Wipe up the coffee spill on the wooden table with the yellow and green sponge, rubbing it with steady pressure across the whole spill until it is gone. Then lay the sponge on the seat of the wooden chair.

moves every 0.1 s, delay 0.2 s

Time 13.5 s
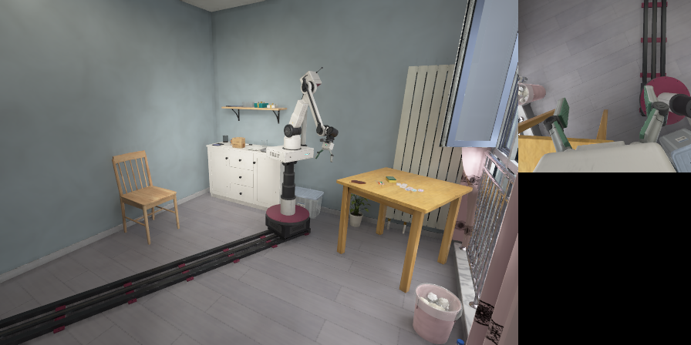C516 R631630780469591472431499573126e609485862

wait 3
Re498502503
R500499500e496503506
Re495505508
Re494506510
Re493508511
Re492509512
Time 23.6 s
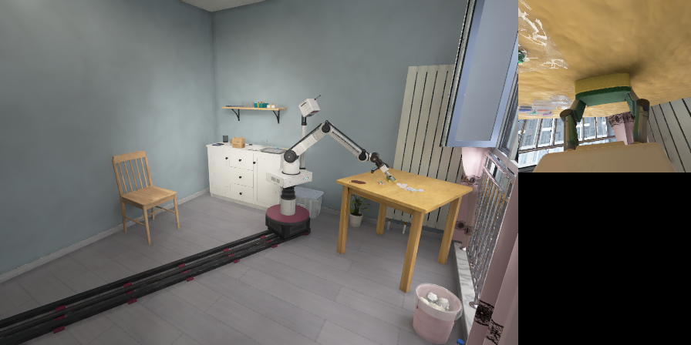C516 R796680812565575489517500598072e657575867

hold
R497490500
R491478499
R480464497
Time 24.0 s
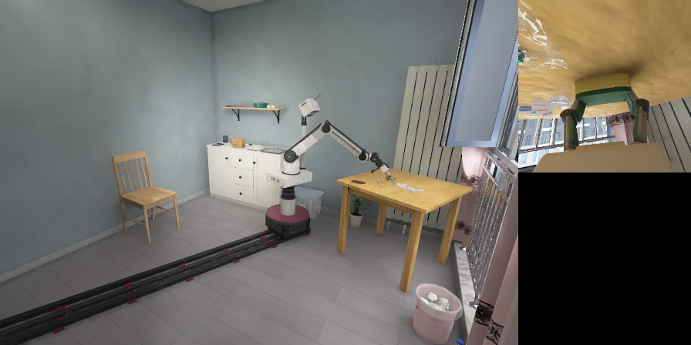C516 R796680812565575489517500598072e657574867

R469458494500501500500
R457464492500507500500
R448475491500513500500
R441487490500517500500
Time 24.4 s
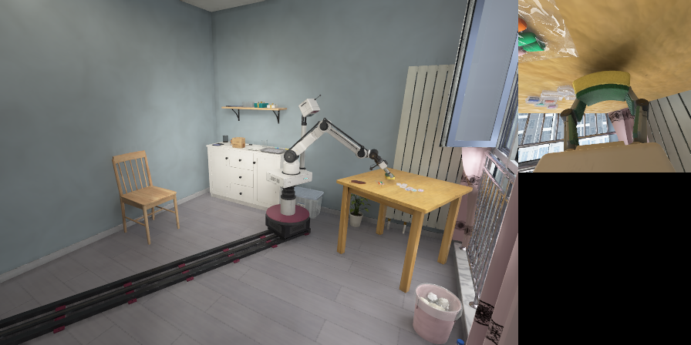C516 R789669811564576488518500598071e647565869

R436494489500518500500
R433498488500519500500
R432501487500519500500
R435504488500519500500
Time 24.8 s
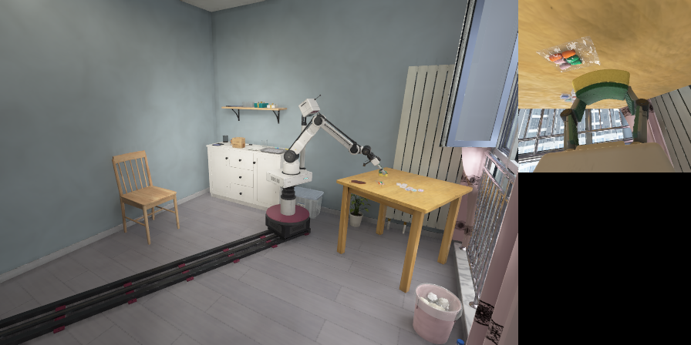C516 R769664808561575477536500593071e635555874

R439510489500518501500
R445518491500513501500
R452525492
R464525494
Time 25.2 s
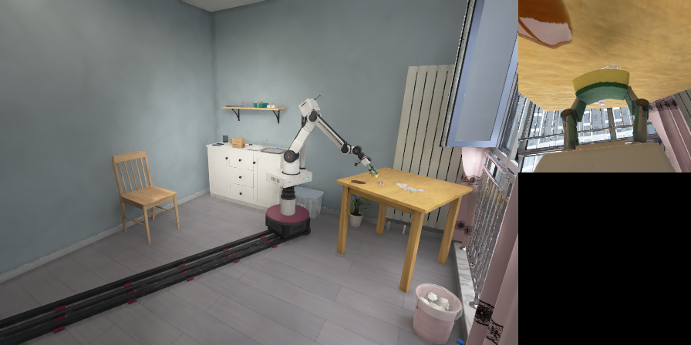C516 R748666804556575464554499584071e625549877

R477520496
R488512498
hold
hold
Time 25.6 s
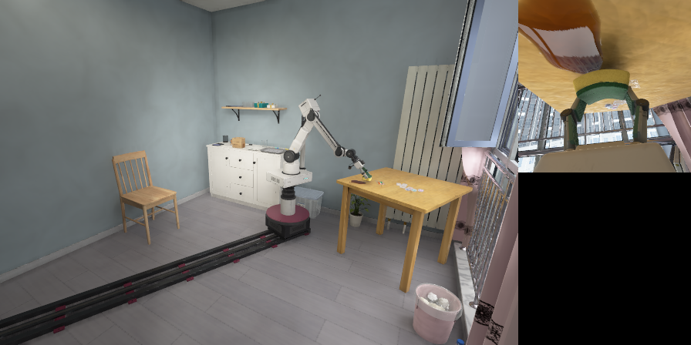C516 R737673802554575462558500582071e624549876

hold
hold
R500510500
R499518500
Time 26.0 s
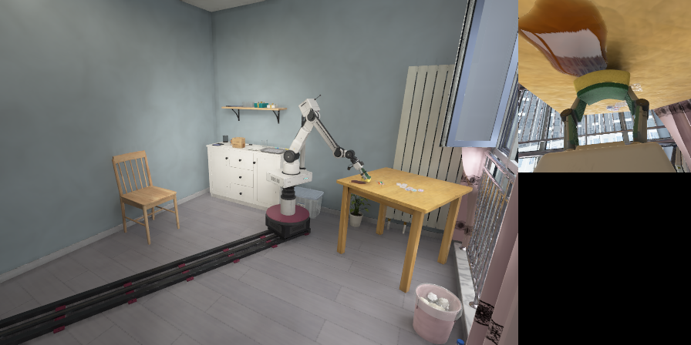C516 R736674802554575462558500582071e625549876

R493522504
R485518510
R475511517
R469506522
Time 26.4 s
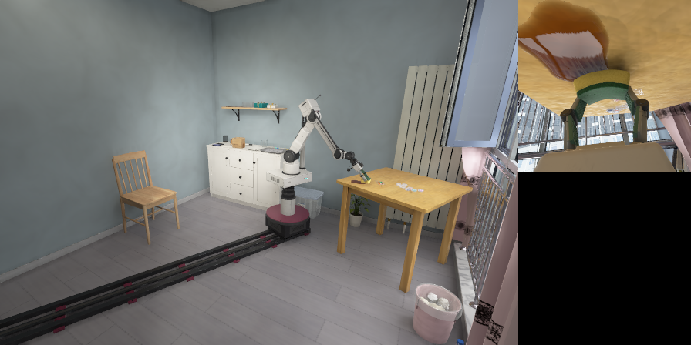C516 R735679803554575462558500582071e627551874

R464503525
R463502525
R462501524
R462501519
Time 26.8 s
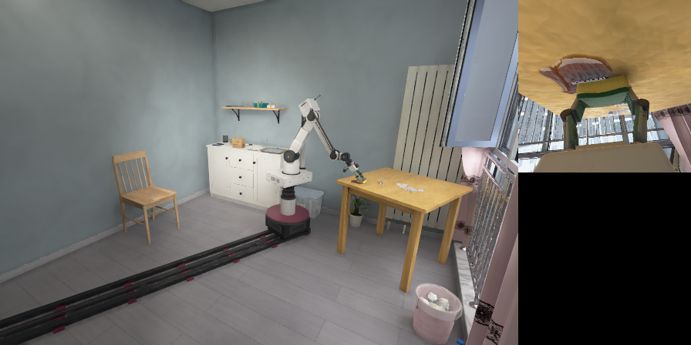C516 R725681810554575462558500582072e622548878

R468501503
R477501486
R497502475
R515502472
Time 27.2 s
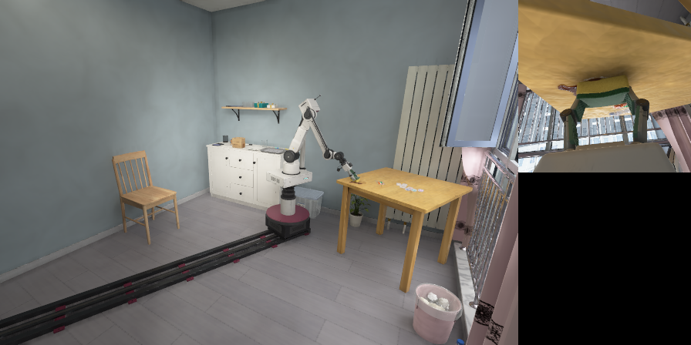C516 R714681814554575462558500582072e616545880

R529502472
R535501472
R537501473
R536501473
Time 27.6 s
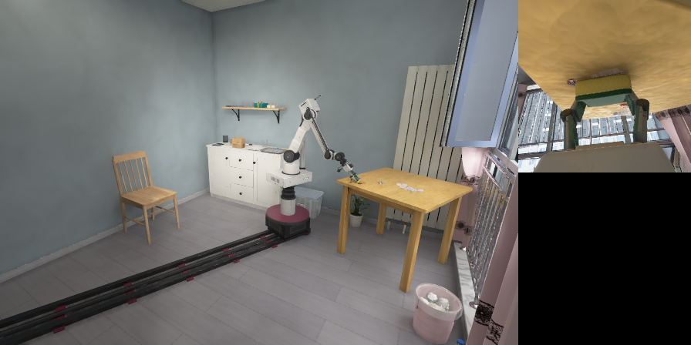C516 R718681806554576463558500582072e620548875

R525501470
R511501468
R491502478
R476501493
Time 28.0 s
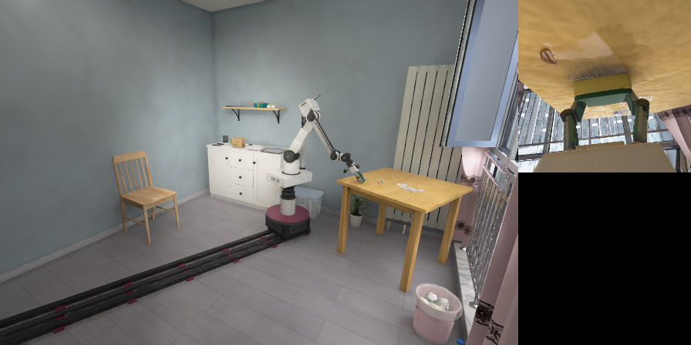C516 R728681797553576463558500582072e625551871

R467501508
R463501518
R463501523
R462500524
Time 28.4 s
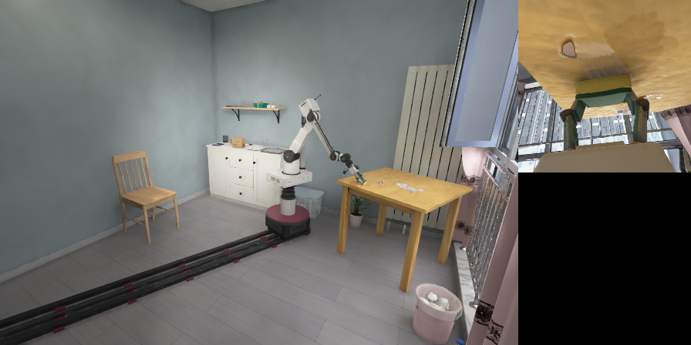C516 R721681795554575462558500582072e621549871

R465496522
R467488519
R472471509
R474456498500501501500
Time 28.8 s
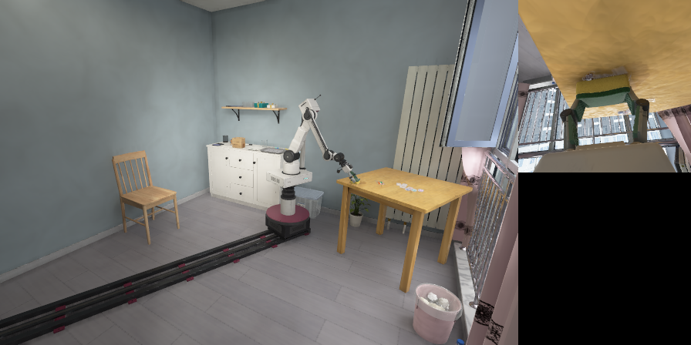C516 R709680803554575462558500582072e613545877

R468453485501506502500
R459458476503512503500
R453467471503515504500
R453475472503515504500
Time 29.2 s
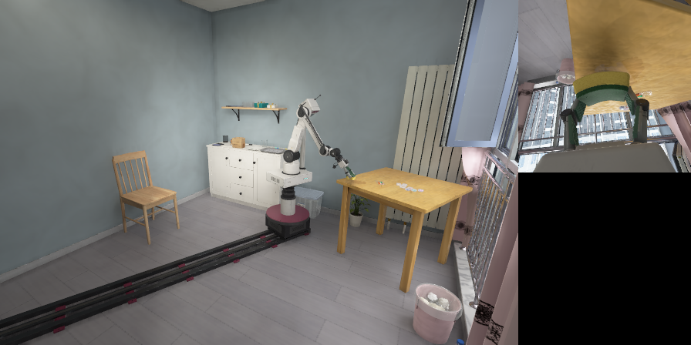C516 R699667802551576461560500580071e598539888

R462483477502512503500
R473489484502509503500
R485494490
hold
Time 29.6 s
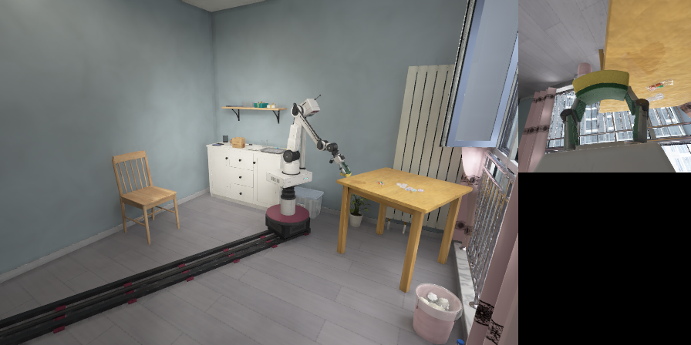C516 R685659794542580457572499569071e591538893

hold
hold
hold
hold
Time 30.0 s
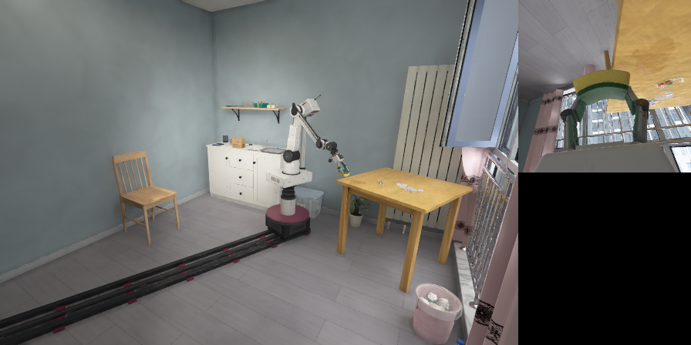C516 R682658792540581456574500567071e590538894

B500498498
B500495495
B500492491
B500488487
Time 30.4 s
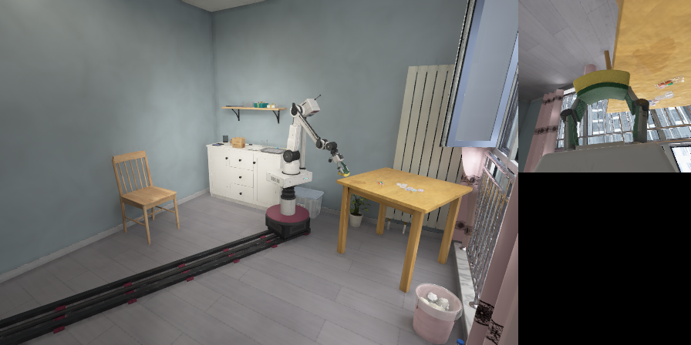C516 R681658791539581456574500567071e589538893

B500484482
B500481479
B501477476
B501473472
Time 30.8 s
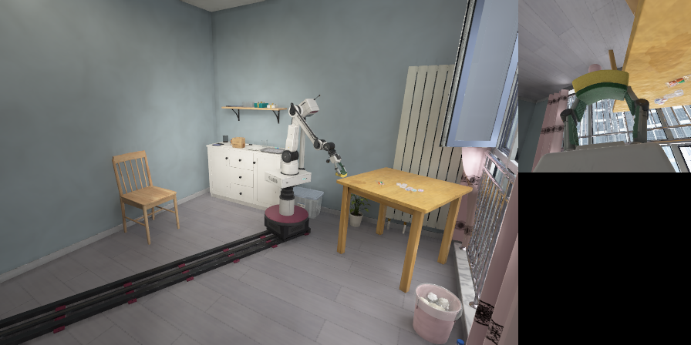C516 R671658783537581454577500563071e583538889

B502469468
B503466465
B504463462
B506459459
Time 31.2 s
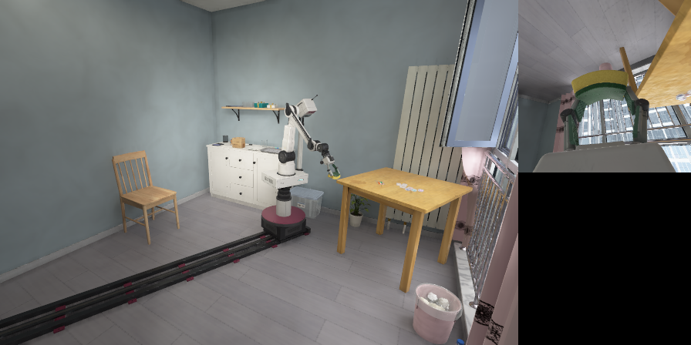C516 R650658768533581451583500556071e570538881

B508455456
B510451454
B512448451
B515446449
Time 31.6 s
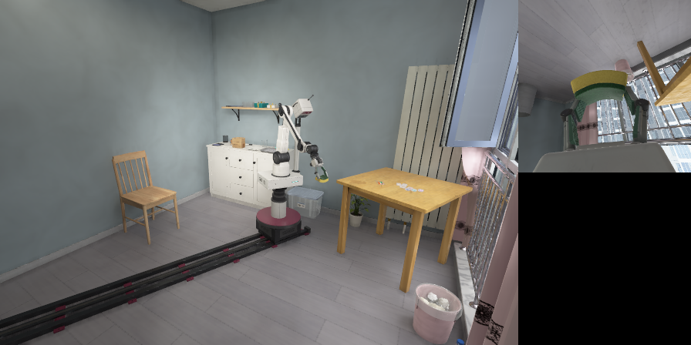C516 R617658748527581447589500545071e552538869

B519443447
B522441445
B525439443
B529438441
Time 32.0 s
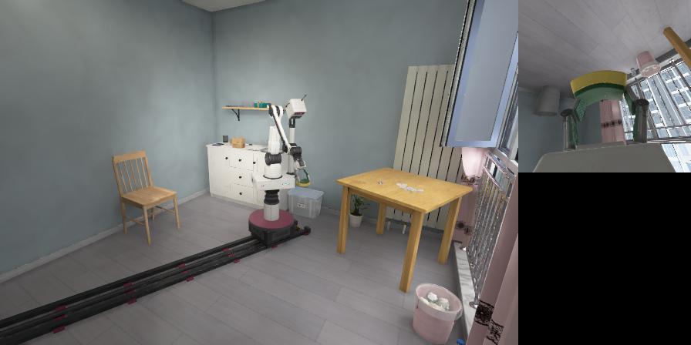C516 R573658724518581444595500531071e527538853

B533438440
B536438440
B539438439
R500500500 B543439438
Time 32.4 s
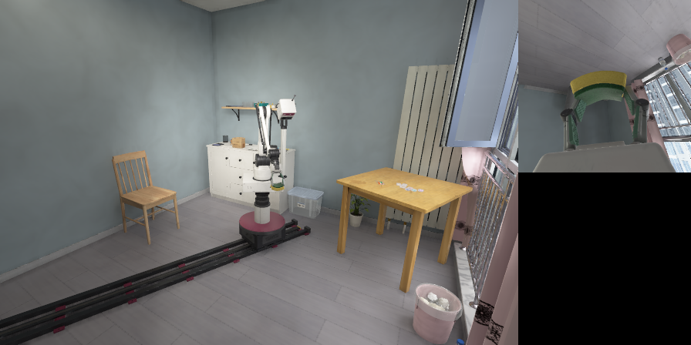C516 R520658702508581442599500513071e498538836

B546441438
B549444439
B551447439
B553449439
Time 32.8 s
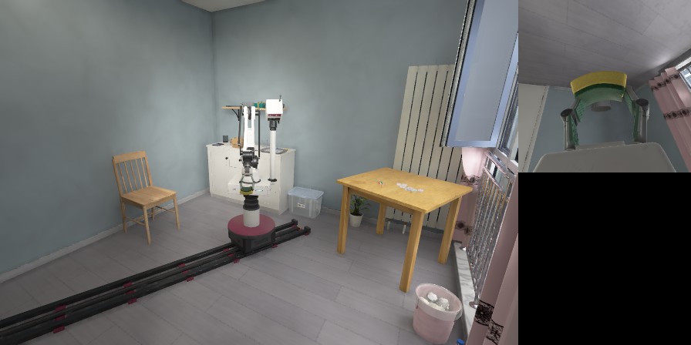C516 R463658683497581441600500495071e467538818

B554452439
B555456440
B555461442
B554465444
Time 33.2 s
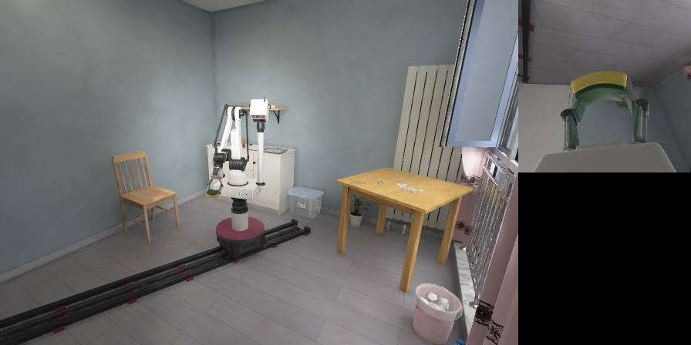C516 R407658670486581443597500476071e437538801

B553468445
B552472447
B551476449
B548479452
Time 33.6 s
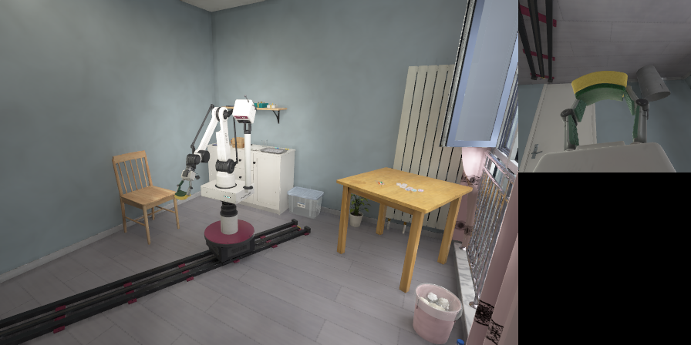C516 R353658662476581447591500458071e411538787

B545482454
B543485457
B540488460
B536490463
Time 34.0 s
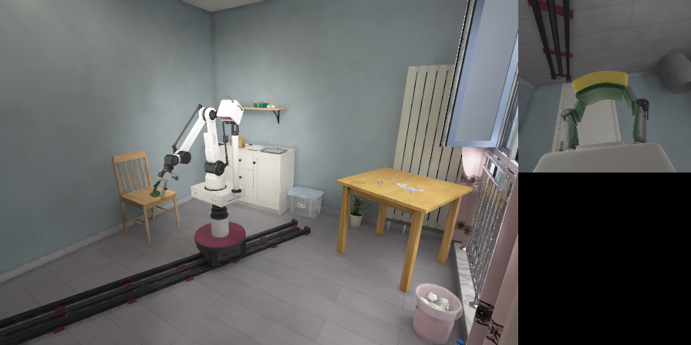C516 R320658661469581450585500447071e391538776

B532492466
B529494469
B525495472
B522496476
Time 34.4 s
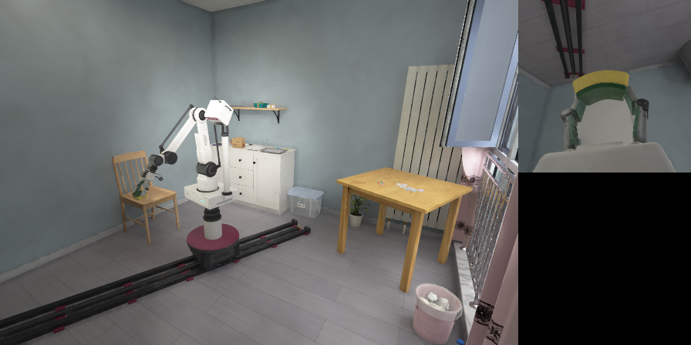C516 R292658663464581454578500438071e376538769

B518498480
B515498484
B511498488
B508500492
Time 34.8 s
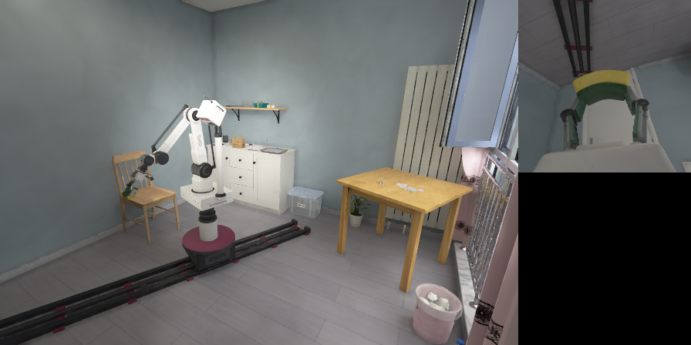C516 R276658665460581457574500433071e368538766

B504500495
hold
hold
hold
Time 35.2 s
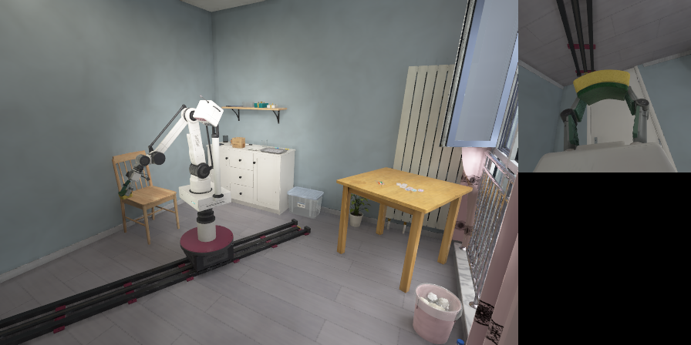C516 R271658666459581457572500431071e366538765

hold
hold
hold
R497502512500502500500
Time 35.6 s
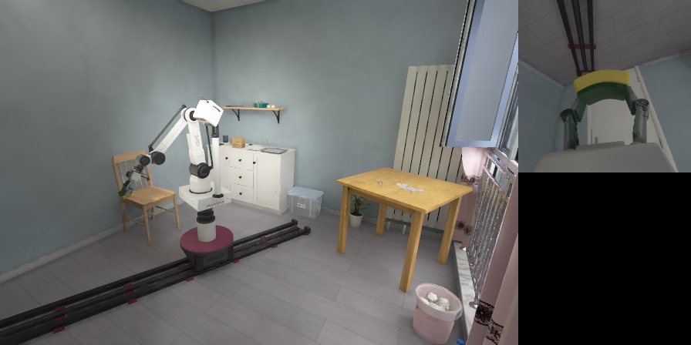C516 R272658666459581458572500431071e367538765

R494504525500505500500
R490507542500508501500
R488509553500510501500
R486510561500511501500
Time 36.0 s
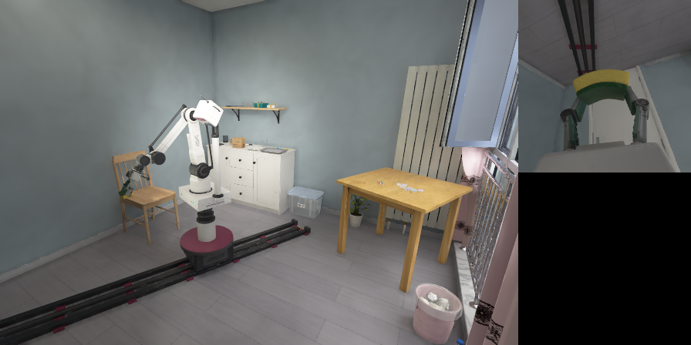C516 R270659670458581459570500429071e368538767

R485511565500512501500
R484511567500512501500
R484511568501513501500
R484511568501513501500
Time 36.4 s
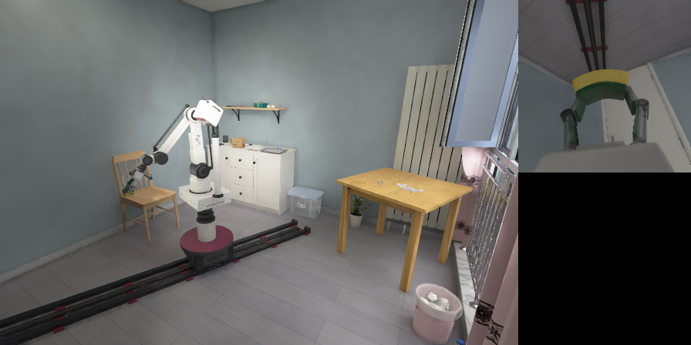C516 R266662690452580464561500421071e372537771

R485511568501513501500
R484511568501513502500
R484511568501513502500
R484512568501513501500
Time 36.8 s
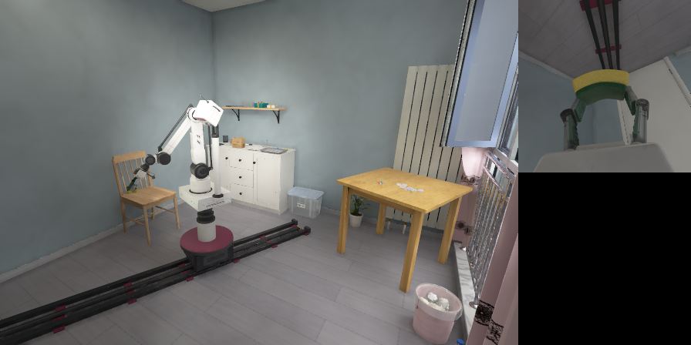C516 R261666713447580471549501413071e374537773

R484512568501513501500
R484512568501513501500
R484511568501513501500
R484511569501513501500
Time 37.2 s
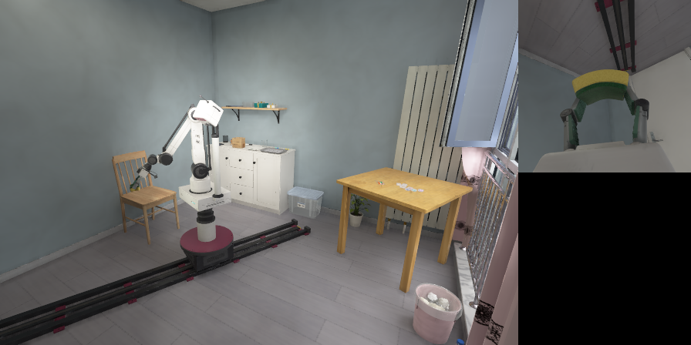C516 R256670735442579478536501407071e373537773

R484511569501513501500
R484511569501513501500
R484511568501514501500
R484511568501514501500
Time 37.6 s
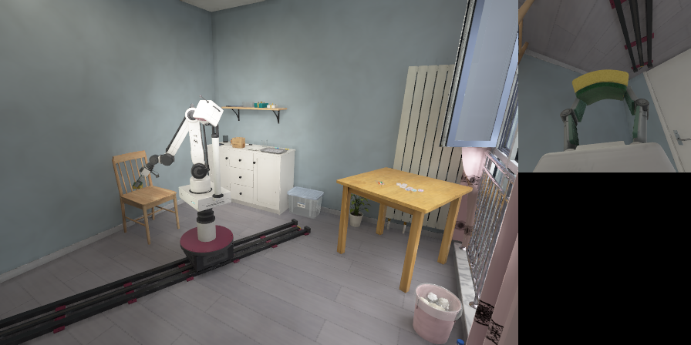C516 R251674758439578487523502403071e367537773

R484512569501513501500
R484512569501513501500
R484512569500513501500
R484511569501513501500
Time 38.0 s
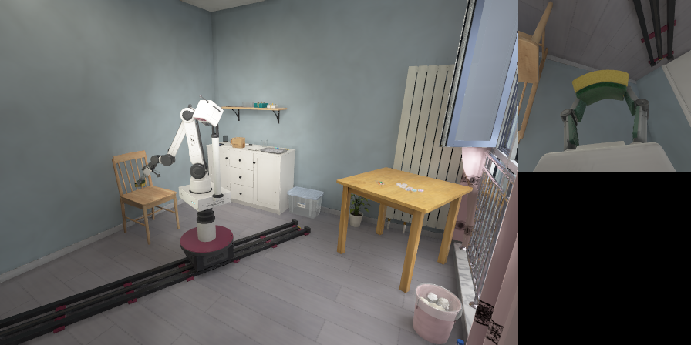C516 R246677780437577496509502400071e358539776

R484511569501513501500
R484511569501513501500
R483511569501513501500
R484512569501514501500
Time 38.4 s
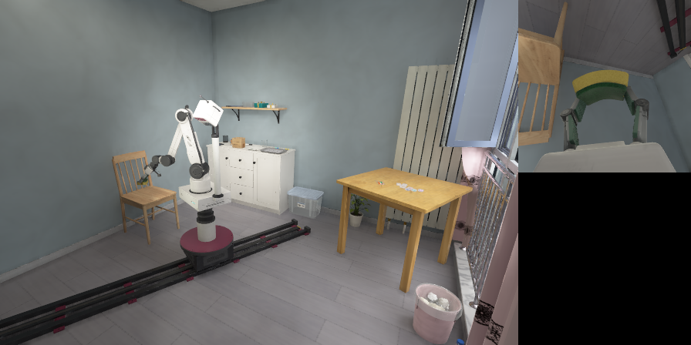C516 R242681803436576505495502400071e347541782

R484512569500514501500
R484512569500513501500
R484511569500513501500
R484511569501513501500
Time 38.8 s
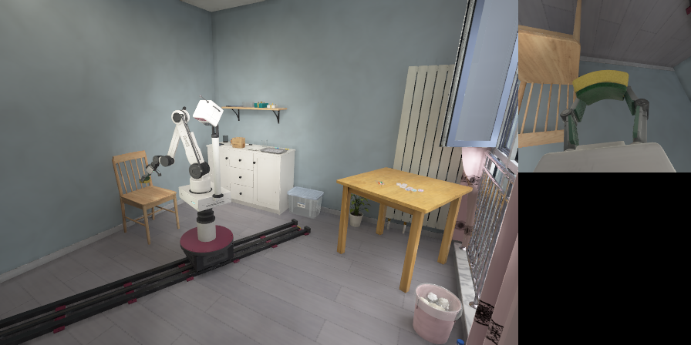C516 R237685826436576514480501402071e338545791

R485511568501513501500
R485512568501513501500
R485512568501513501500
R484511568500513501500
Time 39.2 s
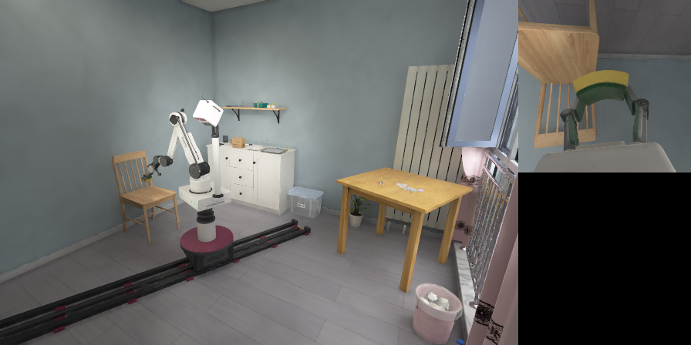C516 R232689848438575523466501406071e330550800

R485511568500513501500
R485511568500513501500
R485511568501513501500
R485511567501512501500
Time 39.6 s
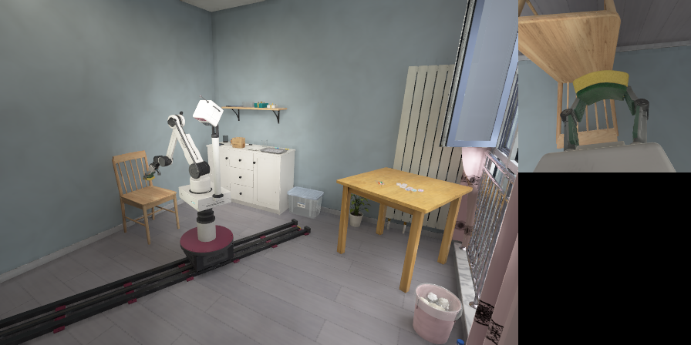C516 R227692871441574532453500412071e324556810

R486511564501512501500
R488509554500510501500
R491507541500508500500
R494504526500505500500
